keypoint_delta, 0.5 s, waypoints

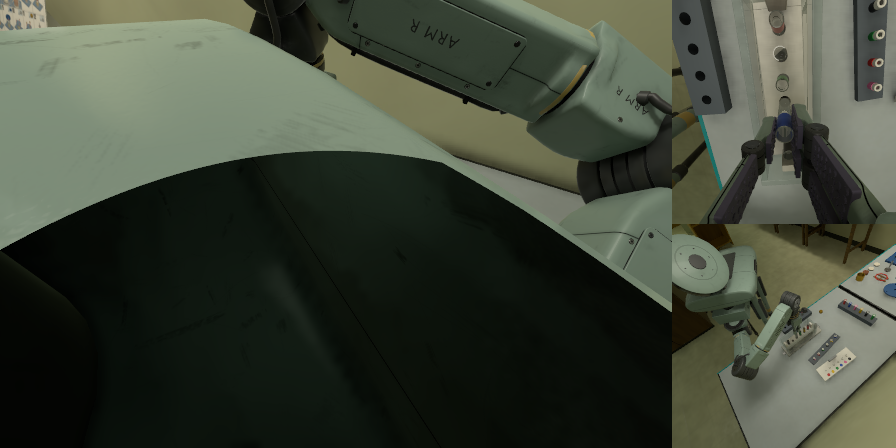R -43 288 313, 0 100 0, 56 0 83, 14. Base. Head 60 49. Camera 477, 0 76 66, 100 0 0

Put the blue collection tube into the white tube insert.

R501526500502501504497501496 B500500500
